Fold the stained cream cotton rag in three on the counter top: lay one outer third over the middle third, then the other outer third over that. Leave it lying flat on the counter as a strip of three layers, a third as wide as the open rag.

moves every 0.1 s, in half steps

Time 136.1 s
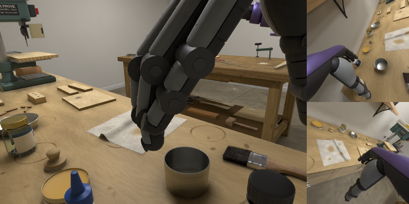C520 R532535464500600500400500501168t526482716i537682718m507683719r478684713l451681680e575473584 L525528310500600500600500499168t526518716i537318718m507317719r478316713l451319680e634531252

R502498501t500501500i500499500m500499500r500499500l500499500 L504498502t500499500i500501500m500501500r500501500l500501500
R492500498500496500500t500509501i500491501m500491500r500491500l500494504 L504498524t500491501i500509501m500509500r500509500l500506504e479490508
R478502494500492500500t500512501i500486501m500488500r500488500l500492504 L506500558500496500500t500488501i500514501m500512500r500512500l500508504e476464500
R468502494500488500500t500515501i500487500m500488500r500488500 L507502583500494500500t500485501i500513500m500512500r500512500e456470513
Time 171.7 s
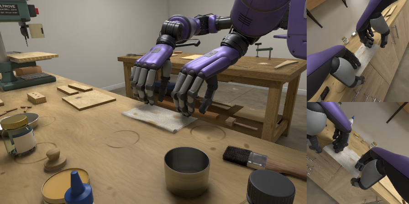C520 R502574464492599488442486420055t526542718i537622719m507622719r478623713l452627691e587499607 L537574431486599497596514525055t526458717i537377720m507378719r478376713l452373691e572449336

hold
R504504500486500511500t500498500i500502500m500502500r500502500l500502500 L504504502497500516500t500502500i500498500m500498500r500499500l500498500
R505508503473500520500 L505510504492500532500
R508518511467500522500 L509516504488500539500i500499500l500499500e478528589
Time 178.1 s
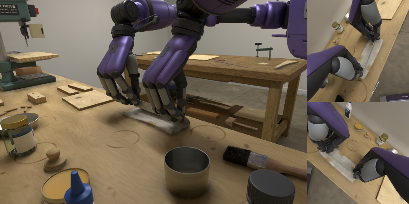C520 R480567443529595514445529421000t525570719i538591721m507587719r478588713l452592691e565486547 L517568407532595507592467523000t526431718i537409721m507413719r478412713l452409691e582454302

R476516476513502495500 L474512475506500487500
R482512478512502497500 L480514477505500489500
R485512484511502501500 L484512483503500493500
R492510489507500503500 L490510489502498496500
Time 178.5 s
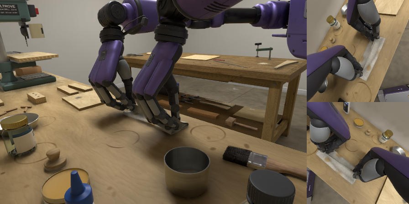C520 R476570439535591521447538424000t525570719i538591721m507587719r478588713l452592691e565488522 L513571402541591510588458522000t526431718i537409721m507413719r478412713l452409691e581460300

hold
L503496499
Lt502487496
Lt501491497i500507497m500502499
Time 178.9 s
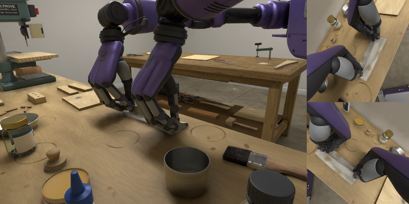C520 R475570439534592522446538425000t525570719i538591721m507587719r478588713l452592691e565488520 L513570402540591511588458523000t526431718i537409721m507413719r478412713l452409691e581460300

Lt501492498m500501499
Li500506498
Lt501490497
Lt501489496i499505498
Rt502515495m501498498r500501500l500501500 Lt501490497i499505499r500499500l500499500
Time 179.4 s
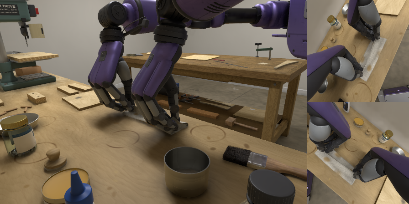C520 R475571439533592522446537425000t525570719i538591721m507587719r478588713l452592691e565488521 L513571402540591511588458523000t526433719i537412720m507413719r478412713l452409691e581460300

Rt501507497i499501500m500504500r500506500l500506500 Lt501495498i500497500m500495500r500494500l499494500
Rt501496498i499505498m500512500r500512500l501510500 Lt501503499i499497498m500487501r500488500l501491499
Rt501491499i499510498m500515500r500512500l500512500 Lt501508500i499488499m500485501r500488500l500489500
Rt501489500i499512498m500512500r500510500l500510500 Lt501509500i500488499m500489500r500490500l500489500
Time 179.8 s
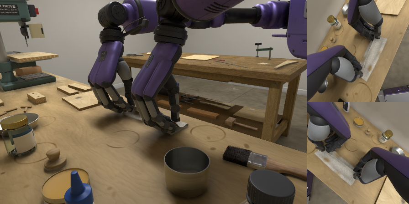C520 R475571439533592522446537425004t526567717i537596719m507598719r478599713l453601691e565488521 L513571402540591511588458523005t526435718i536406719m507401719r478401713l452400691e581460300

Ri500508500
Rt500498500m500501500 L502498501t500501500i500497500m500499500
Ri500499500
R504496500t500498500i500501500m500502500r500502500l500503500 Lt500502500i500498500m500498500r500497500l500498500
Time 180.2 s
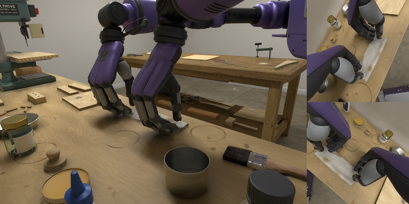C520 R475571439533592522446538425017t526560717i537604719m507603719r478604713l452607691e565488521 L513571402540591511588458523017t526439718i537396719m507397719r478396713l452392691e581460300

R501496498496500503500 L500496496497500505500
R498494495493500506500t500496500i500504500m500505500r500504500l500505500 L495494491498500510500t500505500i500496500m500495500r500496500l500496500
R496492494489500508500 L494492490497500512500e497500505
R494486490487502509500t500495500i500505500m500505500r500505500l500504500 L491488487496500514500t500505500i500496500m500495500r500496500l500495500e500494504
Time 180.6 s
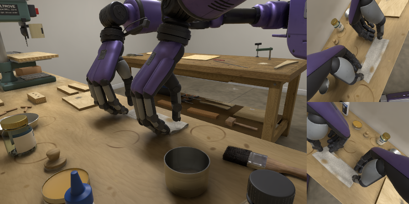C520 R473570437529594517445531423026t526556717i537607719m507608719r478608713l452613691e565488525 L511570400533594509591466523026t526444718i537392719m507392719r478391713l452388691e583458299

R492482489483502512500 L492482485496500518500t500503500
R490474493480500515500t500495500i500505500m500504500r500505500l500504500 L493474486494500522500t500504500i500495500m500496500r500495500l500495500
R495464496475500515500e502516556 L500464491493500525500t500503500m500497500
R502450505477502516500t500493500i500506500m500506500r500507500l500507500 L509452500493500525500t500506500i500494500m500494500r500494500l500494500
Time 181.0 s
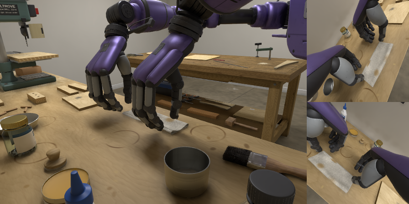C520 R470565434518598503442513419036t526551717i537613719m507613719r478614713l452617691e564488540 L508564397515599505596484524036t526449718i537387719m507387719r478386713l452382691e586453296

R509432522485502513500t500487500i500512500m500513500r500512500l500513500 L524436505494500517500t500513500i500488500m500487500r500487500l500488500
R517420534493500510500r500511500 L539426507497500507500r500489500l500489500e509468509
R521416545498498508500 L549422510496500505500e511464510
R523424555500498509500 L558426514496500505500e511466510
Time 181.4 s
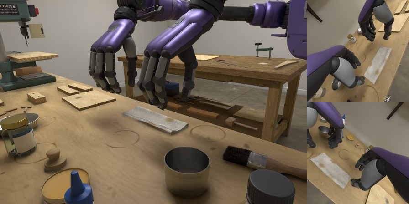C520 R473548442508600499441504419060t526539717i537624719m507625719r478626713l452629691e567481559 L515548398505600503597494525059t526461718i537375719m507375719r478374713l452371691e592444294

R523438559500500509500 L564442515496502505500e508472511
R523456559501500507500 L562458514496502505500e503480512
R519476553502498505500 L556478513496500503500e495490515
R516490541502498501500 L543490512497500501500e490498517
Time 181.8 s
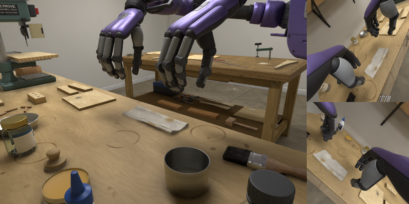C520 R476540454499600499441498419061t526538717i537625719m507625719r478626713l452630691e572476576 L527540401498600501597502525060t526461718i537375719m507375719r478374713l452371691e596436294

R508496521 L523498507e489502515
R502498505502500496500 Le487510509
L503500499
hold
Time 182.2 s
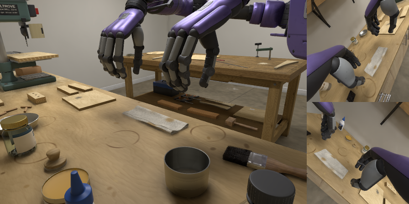C520 R477540455500600499441499419061t526538717i537625719m507625719r478626713l452630691e573476578 L529540401499600500597501524060t526461718i537375719m507375719r478374713l452371691e596435295

R504496502
hold
R504494500 L504498500
hold
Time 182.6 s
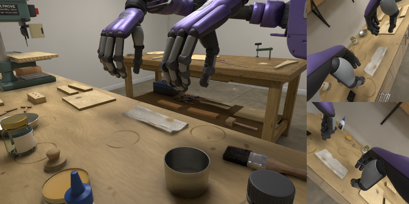C520 R477540455500600499441500419061t526538717i537625719m507625719r478626713l452630691e573476578 L529540401499600500597500524060t526461718i537375719m507375719r478374713l452371691e596435295

hold
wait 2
L503498499
hold
hold
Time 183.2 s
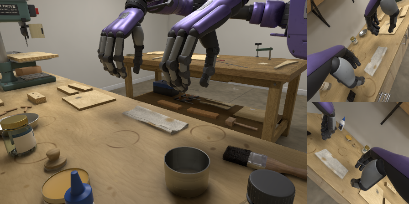C520 R477540455500600499441500419061t526538717i537625719m507625719r478626713l452630691e573476578 L529540401499600500597500524060t526461718i537375719m507375719r478374713l452371691e596435295

hold
hold
hold
hold
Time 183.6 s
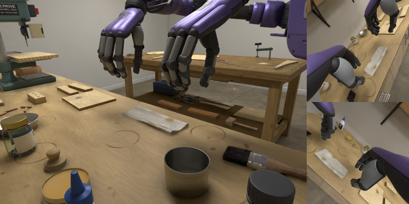C520 R477540455500600499441500419061t526538717i537625719m507625719r478626713l452630691e573476578 L529540401499600500597500524060t526461718i537375719m507375719r478374713l452371691e596435295

hold
hold
hold
hold
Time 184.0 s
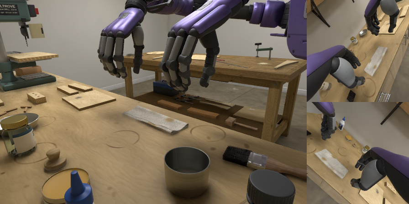C520 R477540455500600499441500419061t526538717i537625719m507625719r478626713l452630691e573476578 L529540401499600500597501524060t526461718i537375719m507375719r478374713l452371691e596435295

done
